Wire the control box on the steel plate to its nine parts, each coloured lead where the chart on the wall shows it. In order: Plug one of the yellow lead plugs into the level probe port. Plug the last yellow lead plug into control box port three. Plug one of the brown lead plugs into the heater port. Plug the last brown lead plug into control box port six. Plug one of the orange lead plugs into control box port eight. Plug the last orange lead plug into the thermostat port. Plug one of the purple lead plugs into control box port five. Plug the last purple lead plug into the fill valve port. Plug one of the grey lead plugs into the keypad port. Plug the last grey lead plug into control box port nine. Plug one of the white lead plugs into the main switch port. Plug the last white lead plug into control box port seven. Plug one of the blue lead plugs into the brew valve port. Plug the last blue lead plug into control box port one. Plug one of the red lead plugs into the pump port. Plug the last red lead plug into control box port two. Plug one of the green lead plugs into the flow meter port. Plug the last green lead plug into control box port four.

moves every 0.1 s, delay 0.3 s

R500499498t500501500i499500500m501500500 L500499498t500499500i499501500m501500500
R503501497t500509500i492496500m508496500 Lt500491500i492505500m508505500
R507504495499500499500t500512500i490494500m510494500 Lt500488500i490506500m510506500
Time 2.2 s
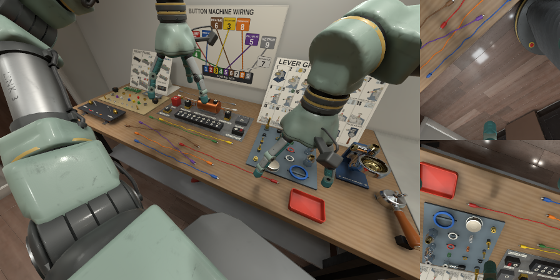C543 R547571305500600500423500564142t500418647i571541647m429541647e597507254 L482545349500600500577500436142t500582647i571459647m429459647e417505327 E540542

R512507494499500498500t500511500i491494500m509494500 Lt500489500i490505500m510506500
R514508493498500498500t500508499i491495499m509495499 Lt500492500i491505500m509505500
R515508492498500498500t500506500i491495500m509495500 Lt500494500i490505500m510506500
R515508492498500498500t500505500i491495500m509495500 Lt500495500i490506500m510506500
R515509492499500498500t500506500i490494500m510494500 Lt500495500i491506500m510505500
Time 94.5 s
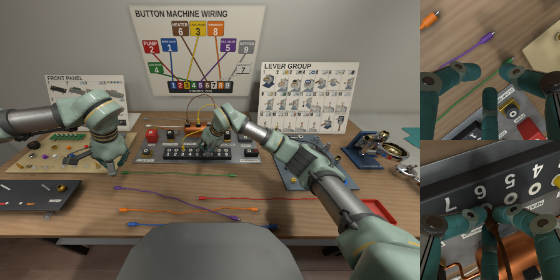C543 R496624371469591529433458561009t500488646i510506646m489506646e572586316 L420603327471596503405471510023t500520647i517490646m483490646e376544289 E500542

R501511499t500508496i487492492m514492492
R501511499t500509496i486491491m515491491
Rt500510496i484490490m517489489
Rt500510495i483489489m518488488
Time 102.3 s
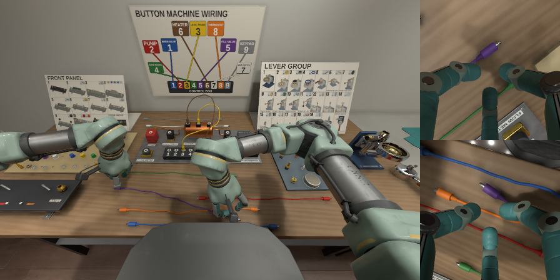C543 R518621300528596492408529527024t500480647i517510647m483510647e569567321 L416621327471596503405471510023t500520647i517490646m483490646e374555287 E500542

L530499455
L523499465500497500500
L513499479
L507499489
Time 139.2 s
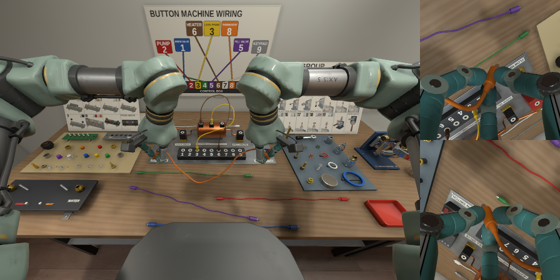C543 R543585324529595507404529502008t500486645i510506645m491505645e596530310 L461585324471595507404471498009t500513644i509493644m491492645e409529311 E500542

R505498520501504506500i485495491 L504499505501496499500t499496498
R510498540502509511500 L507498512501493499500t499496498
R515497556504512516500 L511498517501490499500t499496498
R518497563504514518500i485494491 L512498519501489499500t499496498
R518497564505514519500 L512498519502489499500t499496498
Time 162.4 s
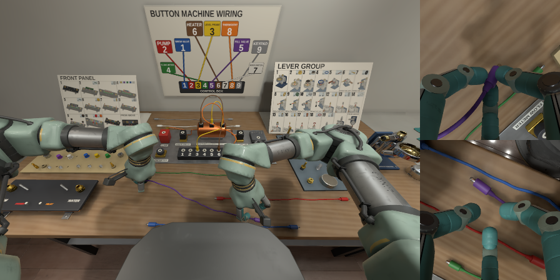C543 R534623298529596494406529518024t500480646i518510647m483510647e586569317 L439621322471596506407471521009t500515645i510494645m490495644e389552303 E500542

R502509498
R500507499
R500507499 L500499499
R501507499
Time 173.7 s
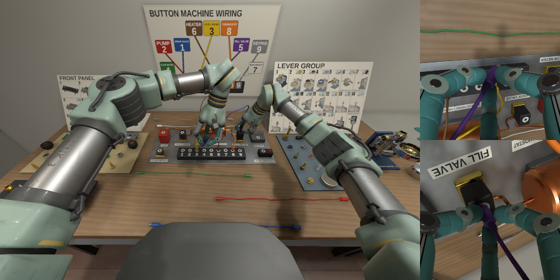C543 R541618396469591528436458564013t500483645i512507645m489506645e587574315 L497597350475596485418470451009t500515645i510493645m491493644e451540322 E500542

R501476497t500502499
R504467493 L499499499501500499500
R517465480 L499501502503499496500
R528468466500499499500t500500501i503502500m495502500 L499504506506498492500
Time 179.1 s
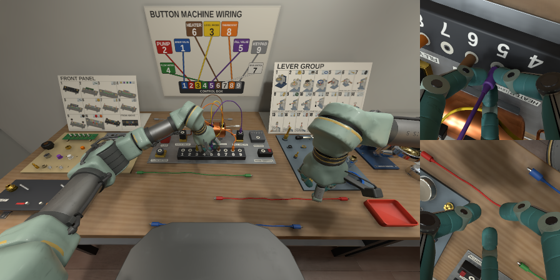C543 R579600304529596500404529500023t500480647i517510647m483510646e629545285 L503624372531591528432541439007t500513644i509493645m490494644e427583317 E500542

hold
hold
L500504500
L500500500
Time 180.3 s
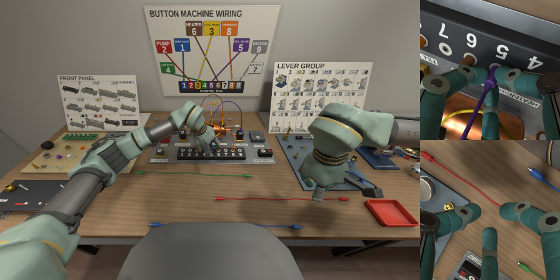C543 R579600304529596500404529500023t500480647i517510647m483510646e629545285 L503625371530592527432540439010t500515645i510494645m489495644e427583317 E500542

Lt500501500i502499500
L499498498
L499494498t500499500
L499488498t500499500
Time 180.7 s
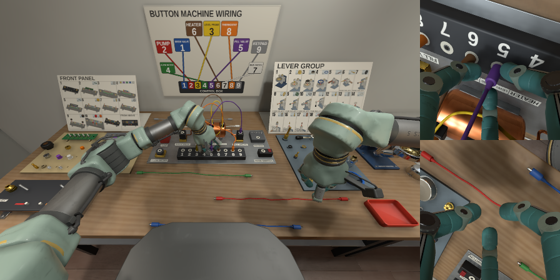C543 R579600304529596500404529500023t500480647i517510647m483510646e629545285 L503624371530591527432541439025t500521647i517490646m482490647e427583317 E500542

L497476498i501499501
L495467495500501501500
L488465490498505505500i499500500
L482468484496510510500i499500500
L476474479494514513500
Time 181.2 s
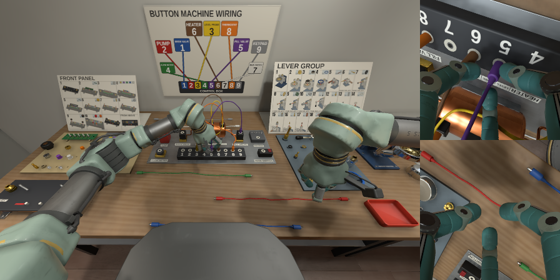C543 R579600304529596500404529500023t500480647i517510647m483510646e629545285 L503620371530591527432541439025t500520647i518490647m482490647e426579318 E500542

L474476476494515515500
L468480471494515515500
L462482466495514514500
L456487461495513512500
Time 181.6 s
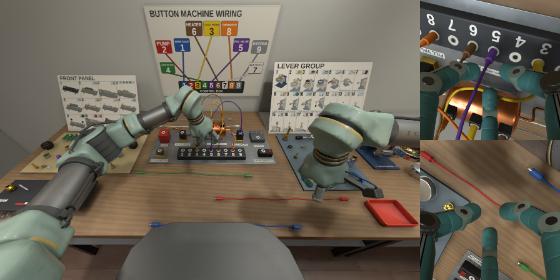C543 R579600304529596500404529500023t500480647i517510647m483510646e629545285 L498611367525594522424533444025t500520647i517490647m482490647e424571319 E500542

L451491459495512511500
L449494457495511511500
L449494457495510511500
L450494456495510510500
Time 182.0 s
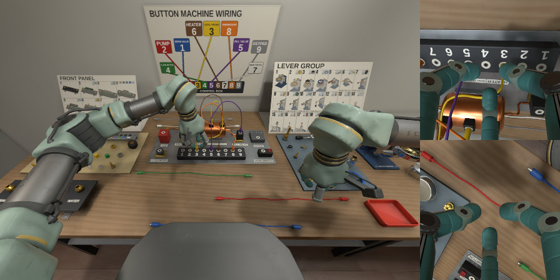C543 R579600304529596500404529500023t500480647i517510647m483510646e628545285 L487606357512598513412517456025t500520647i517490647m482490647e417561319 E500542

L450494456496510510500
L449495456495511510500
L449495456496511511500
L449495456495511511500
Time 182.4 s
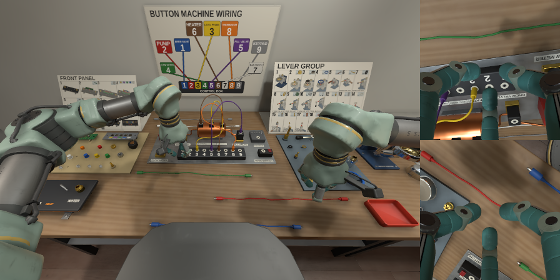C543 R579600304529596500404529500023t500480647i517510647m483510646e629545285 L470604343502600508406504467025t500520647i517490647m482490647e405555313 E500542

L450495456496510511500
L450495456495510511500
L450495457496510510500
L449495456495510510500
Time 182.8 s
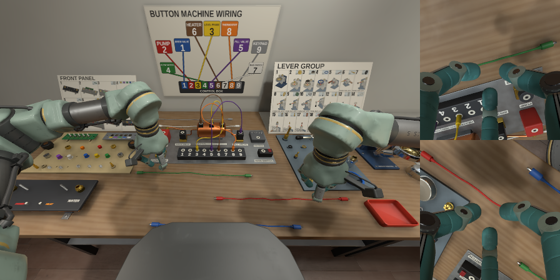C543 R579600304529596500404529500023t500480647i517510647m483510646e629545285 L452602327489599504402490480025t500520647i517490647m482490647e390549303 E500542

L451495457496510510500
L459495463496509509500
L469496472497507507500
L482497483
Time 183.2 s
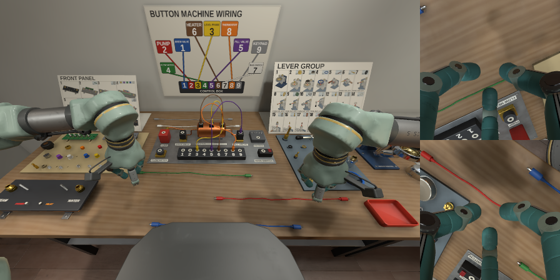C543 R579600304529596500404529500023t500480647i517510647m483510646e629545285 L437601315480598501402480491025t500520647i517490647m482490647e381546295 E500542

L491498492
hold
hold
L500499499500500501500
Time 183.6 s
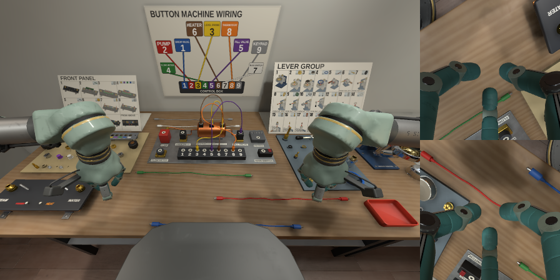C543 R579600304529596500404529500023t500480647i517510647m483510646e629545285 L425600305472596500404472500025t500520647i517490647m482490647e374543287 E500542

hold
hold
hold
hold
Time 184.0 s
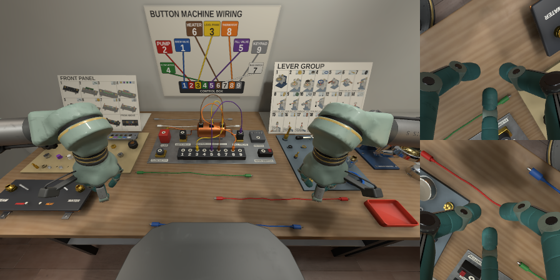C543 R579600304529596500404529500023t500480647i517510647m483510646e629545285 L424600305471596500404471500025t500520647i517490647m482490647e374543286 E500542

hold
R501499499 L501499499
hold
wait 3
B500500502
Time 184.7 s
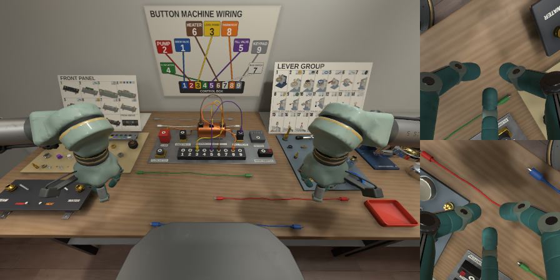C543 R579600304529596500404529500023t500480647i517510647m483510646e629545285 L424600305471596500404471500025t500520647i517490647m482490647e374542287 E500542

B499499507
B498499515
B497498524
B497498533
L500499499 B496497541
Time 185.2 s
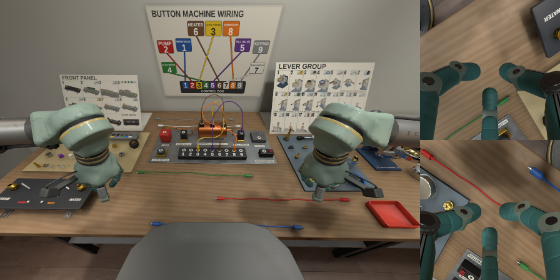C543 R579600304529596500404529500023t500480647i517510647m483510646e629545284 L425600305471596500404471500025t500520647i517490647m482490647e374542287 E500542

B495497549
B494496556
B493495563
B493495568
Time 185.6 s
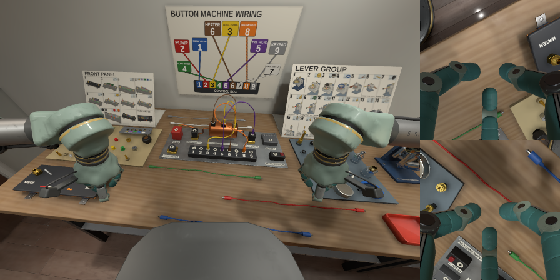C543 R579600304529596500404529500023t500480647i517510647m483510646e630545283 L425600305471596500404471500025t500520647i517490647m482490647e375542289 E500542

B492494574
B492494579
B491494583
B491494585
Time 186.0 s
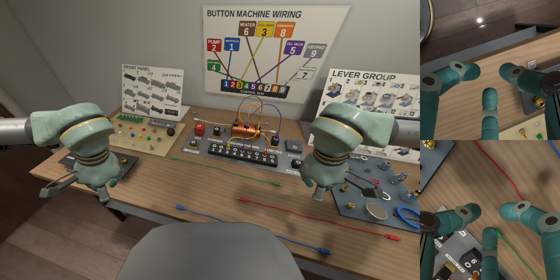C543 R579600304529596500404529500023t500480647i517510647m483510646e630545282 L425600305471596500404471500025t500520647i517490647m482490647e376542290 E500542

B491493588
B491493590
B491493590
B491493589
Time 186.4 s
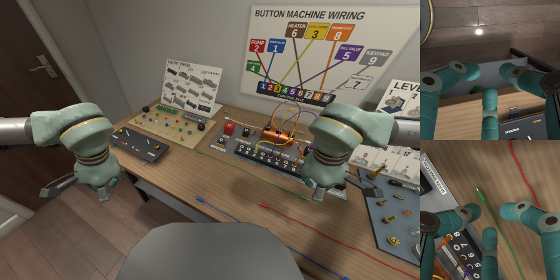C543 R579600304529596500404529500023t500480647i517510647m483510646e631545281 L425600305471596500404471500025t500520647i517490647m482490647e376542291 E500542

B491493588
B491493587
B491494584
B492494580
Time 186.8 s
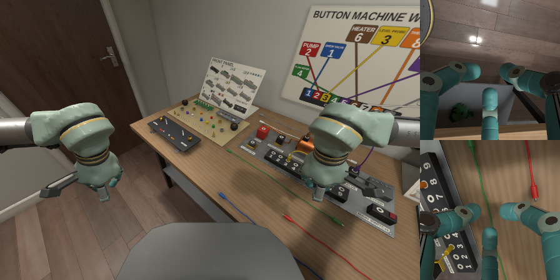C543 R579600304529596500404529500023t500480647i517510647m483510646e631545281 L425600305471596500404471500025t500520647i517490647m482490647e376542291 E500542

B492495575
B493495571
B493495565
B494495558
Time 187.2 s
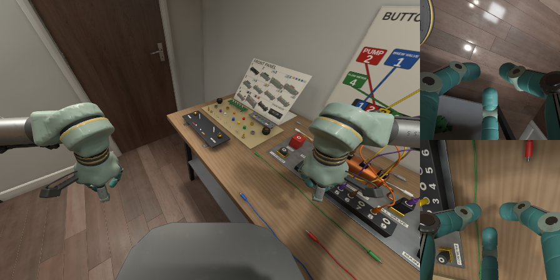C543 R579600304529596500404529500023t500480647i517510647m483510646e631545282 L425600305471596500404471500025t500520647i517490647m482490647e376543291 E500542

B494496550
B495497543
B496498536
B497498528
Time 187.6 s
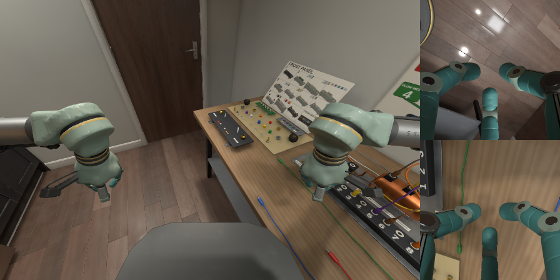C543 R579600304529596500404529500023t500480647i517510647m483510646e630545283 L425600305471596500404471500025t500520647i517490647m482490647e375542289 E500542

B498499519
B499499509
B502495503
B505483500
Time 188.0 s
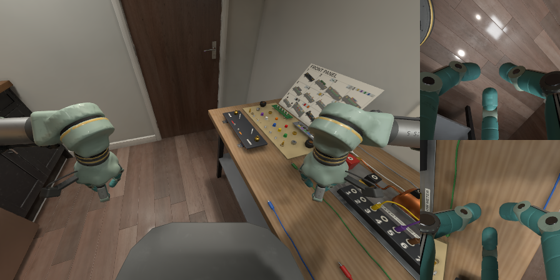C543 R579600304529596500404529500023t500480647i517510647m483510646e630545284 L425600305471596500404471500025t500520647i517490647m482490647e375542288 E500542

B508471499
B509466499
B507474499
hold
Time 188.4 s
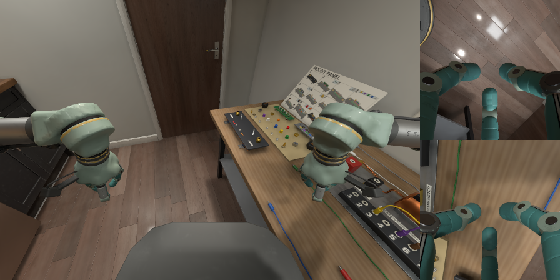C543 R580599305530595500405530500023t500480647i517510647m483510646e630545285 L426601305471596500404471500025t500520647i517490647m482490647e375543287 E500542

hold
hold
hold
hold
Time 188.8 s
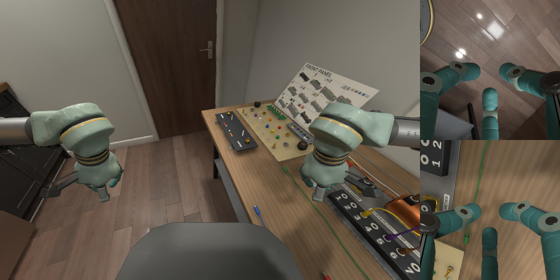C543 R578601304528596500404528500023t500480647i517510647m483510646e625545284 L423599304469595500405469500025t500520647i517490647m482490647e370542286 E500542

hold
hold
hold
hold
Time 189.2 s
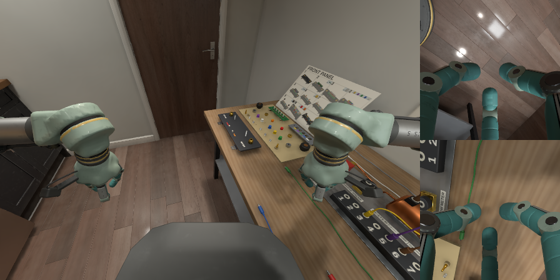C543 R579600304530596500404530500023t500480647i517510647m483510646e630545285 L425600305471596500404471500025t500520647i517490647m482490647e375542287 E500542

hold
hold
hold
hold
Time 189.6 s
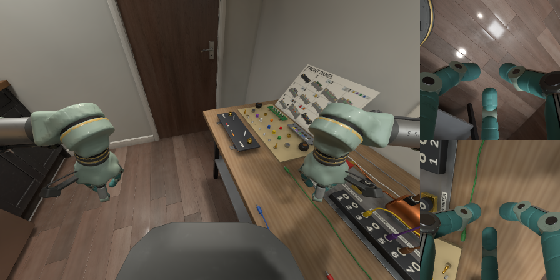C543 R579600304529596500404529500023t500480647i517510647m483510646e629545285 L425600305471596500404471500025t500520647i517490647m482490647e374542287 E500542

E495500
E478500
E448500
E414500
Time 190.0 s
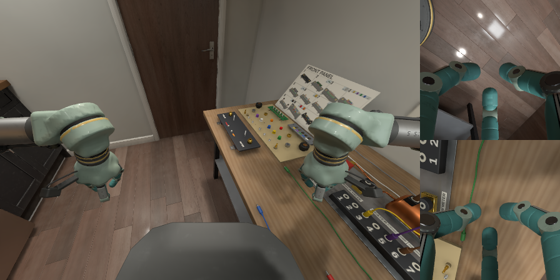C543 R579600304529596500404529500023t500480647i517510647m483510646e629545285 L425600305471596500404471500025t500520647i517490647m482490647e374542287 E500542

E382500
E358500
E345500
E344500
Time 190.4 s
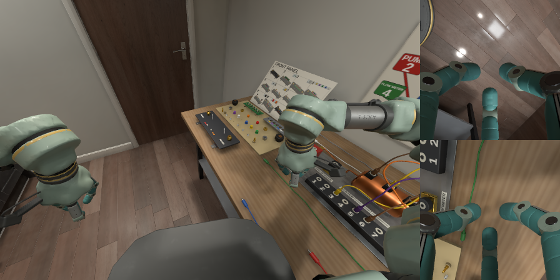C543 R561600319529596506407529480023t500480647i517510647m483510646e614545311 L410600287471596494407471480025t500520647i517490647m482490647e365542259 E488542

E355500
E378500
E411500
hold
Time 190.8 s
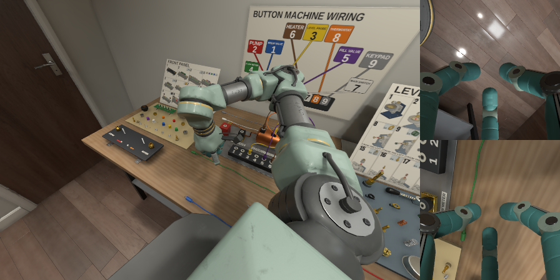C543 R497600337520596522436529429023t500480647i517510647m483510646e545545361 L393600223480596478435471430025t500520647i517490647m482490647e372542174 E452542

hold
hold
hold
hold
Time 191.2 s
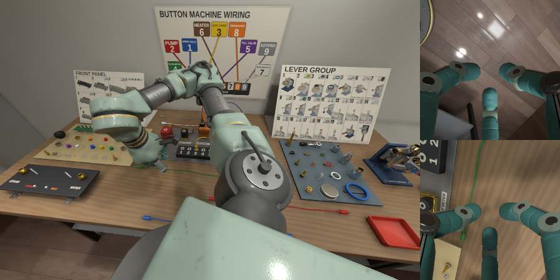C543 R458600329510596527465529411023t500480647i517510647m483510646e495545368 L402600185489596473465471411025t500520647i517490647m482490647e400543131 E431542

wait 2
R490479502502502504500
R479460505504503508500
R470443507506505511500
R467438508507505512500e494453488
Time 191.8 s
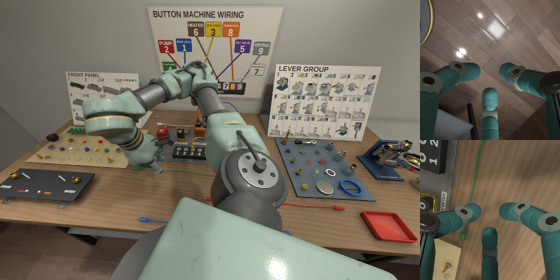C543 R457600328510596528467529410023t500480647i517510647m483510646e492545368 L403600183490596472467471410025t500520647i517490647m482490647e402543130 E430542

R467437509507506512500e495452486
R468438511507506512500e498453485
R472440519508507513500e507456487
R478444529509508513500e515463490
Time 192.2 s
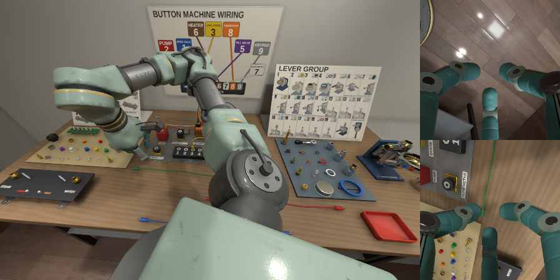C543 R447583331501594533459531414023t500480647i517510647m483510646e491535366 L403600183490596472467471410025t500520647i517490647m482490647e402542130 E430542

R489454544510510513500e527470494
R501466555510513511500e534481499
R511478563510515510500e539492504
R517486566510515508500e541498506
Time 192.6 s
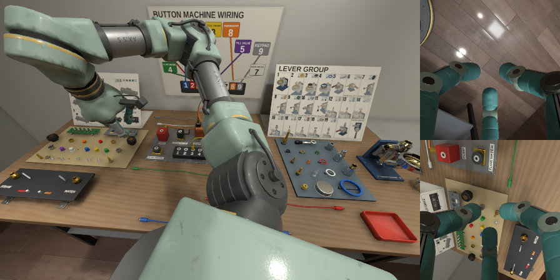C543 R437564338491590542448531421023t500480647i517510647m483510646e492520362 L403600183490596472467471410025t500520647i517490647m482490647e402543130 E430542

R520491567510514508500e539504507
R521493567510514507500
R520494567510514507500
R519495567509514507500
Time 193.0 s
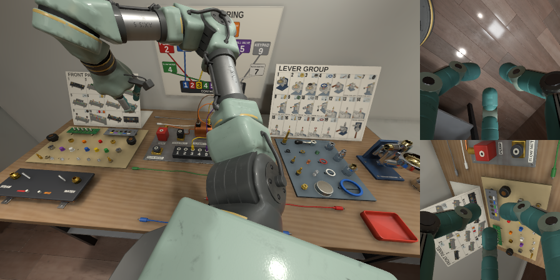C543 R440557358489584553433533434023t500480647i517510647m483510646e505516362 L403600183490596472467471410025t500520647i517490647m482490647e402542130 E430542

R515497568510513507500
R510499569510511506500
R504501569511508505500
R500504569511505504500
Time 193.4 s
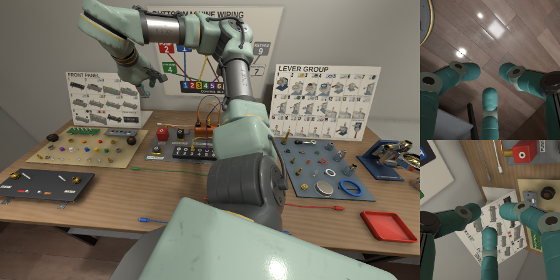C543 R446555380491578562421533448023t500480647i517510647m483510646e516520365 L402600183490596472467471410025t500520647i517490647m482490647e402543130 E430542

R501510568511503504500
R505516565511503504500
R517524558506506503500
R530530549500510501500
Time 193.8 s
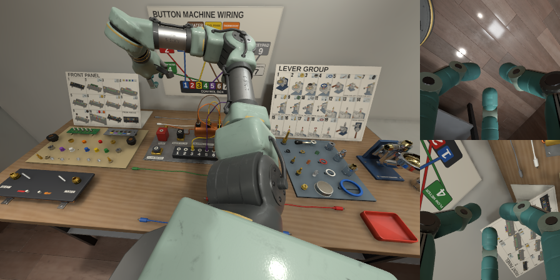C543 R447556403493570571415533460023t500480647i517510647m483510646e520526367 L402600183490596472467471410025t500520647i517490647m482490647e402543129 E430542

R542535536495512500500
R549538526492513499500
R553539519491513499500
R555539517491513499500
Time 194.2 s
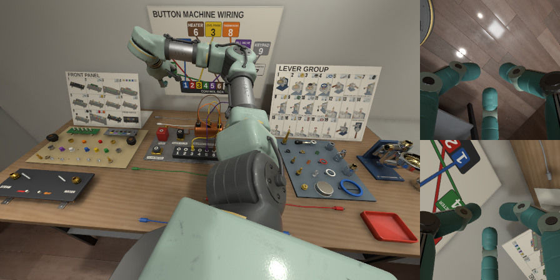C543 R453564422497566575411533468023t500480647i517510647m483510646e523535369 L403600183490596472467471410025t500520647i517490647m482490647e402543129 E430542

R556540516491513499500
R556540516491512499500
R555540516491512499500
R555539516491512499500
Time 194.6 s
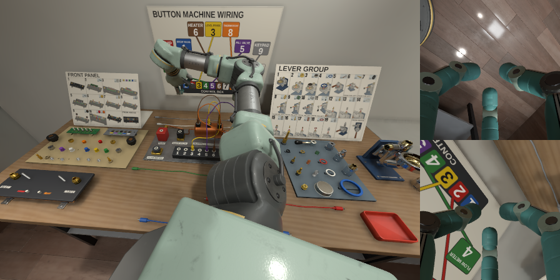C543 R470577429509573568408531478023t500480647i517510647m483510646e531544370 L402600183490596472467471410025t500520647i517490647m482490647e402543129 E430542

R555539516491513499500
R555539515491513499500
R556539514490513500500
R556539512489513500500
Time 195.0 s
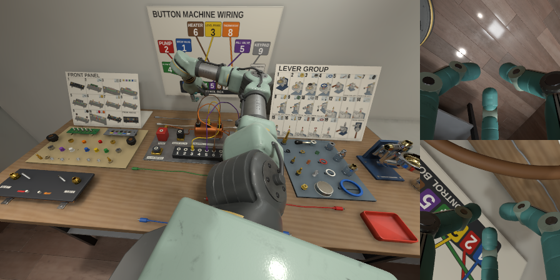C543 R488591435518580558406530487023t500480647i517510647m483510646e539552368 L402600183490596472467470410025t500520647i517490647m482490647e402543129 E430542

R555537509486514502500
R554536507483514503500
R552534504481514505500
R550532503481513505500
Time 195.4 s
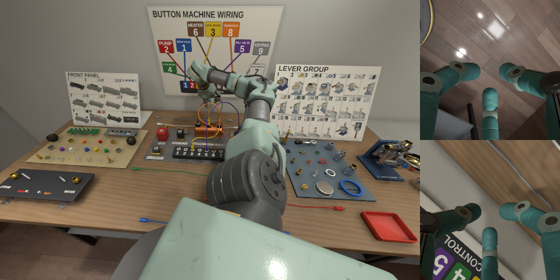C543 R507605439526586545405530498023t500480647i517510647m483510646e544557367 L402600183490596472467470411025t500520647i517490647m482490647e402543129 E430542

R542526501484511504500
R532518501488509503500
R519509500
R509503499497503501500
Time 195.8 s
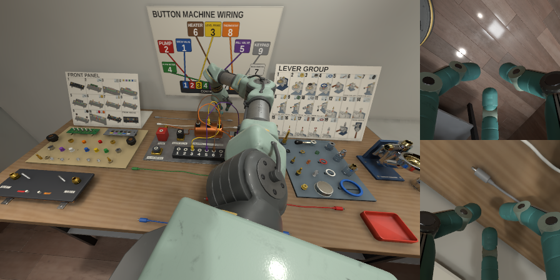C543 R523617441527594521404526507023t500480647i517510647m483510646e544557367 L402600183490596472467470410025t500520647i517490647m482490647e402543129 E430542

hold
hold
hold
hold
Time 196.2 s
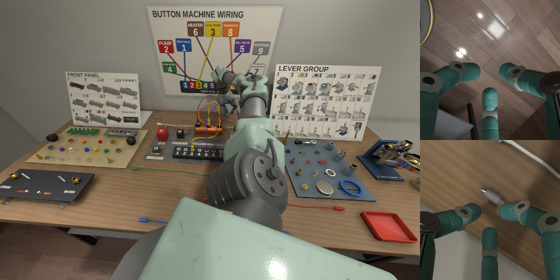C543 R530621441525596511404524511023t500480647i517510647m483510646e540555368 L402600183490596472467470411025t500520647i517490647m482490647e402543129 E430542

hold
hold
R500497497 L500499498
hold
hold
L501500498
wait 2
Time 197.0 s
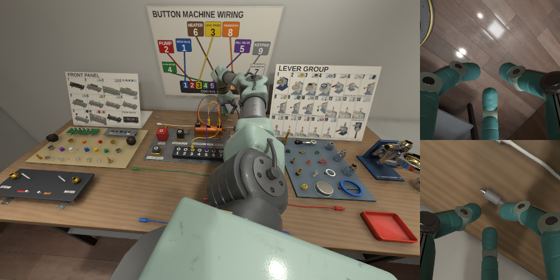C543 R529621440526596511404524511023t500480647i517510647m483510646e540555368 L402600183490596472467470411025t500520647i517490647m482490647e402543129 E430542

R501497498
R501502499
R501509500
R501518502500499500500
R500522503
R500522503
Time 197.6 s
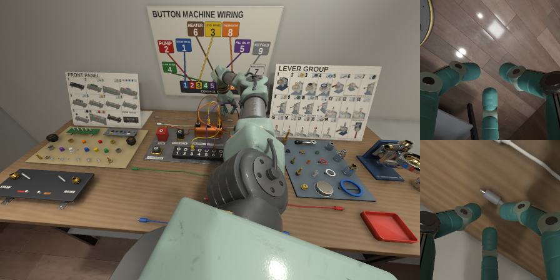C543 R529622440525596511404524511023t500480647i517510647m483510646e540555368 L402600183490596472467470411025t500520647i517490647m482490647e402543129 E430542

R500518501
R500514500e493507501 Le498500501
R500511498
R502508498
